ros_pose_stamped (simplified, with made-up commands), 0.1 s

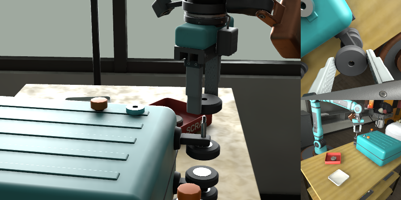R 602 139 195, 0 0 -100, -53 -84 0, 52. Camera 717 856 463, -4 -94 -35, -100 5 0
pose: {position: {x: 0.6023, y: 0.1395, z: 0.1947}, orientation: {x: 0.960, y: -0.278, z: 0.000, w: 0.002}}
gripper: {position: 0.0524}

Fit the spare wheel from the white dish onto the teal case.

pose: {position: {x: 0.6018, y: 0.1398, z: 0.1906}, orientation: {x: 0.960, y: -0.278, z: 0.000, w: 0.003}}
gripper: {position: 0.0425}
